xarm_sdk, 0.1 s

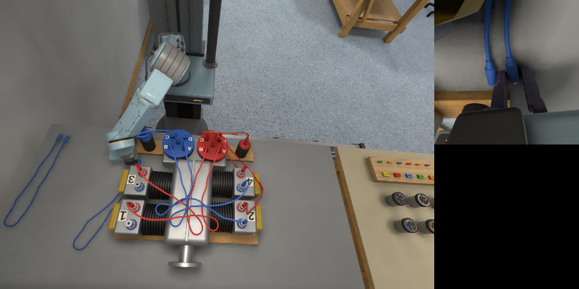R 553 -119 12, 0 0 -100, 19 -98 1, 21. Base. Camera 900 172 883, -47 7 -88, -3 99 10
arm.set_servo_cartesian([553.3, -118.7, 12.5, 179.7, -0.1, 11.2])
arm.set_gripper_position(245)
base.move(0.0, 0.0, 0.0)

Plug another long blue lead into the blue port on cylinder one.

arm.set_servo_cartesian([553.5, -118.9, 11.6, 179.6, -0.2, 11.1])
arm.set_gripper_position(0)
base.move(-0.1, -0.1, 0.0)
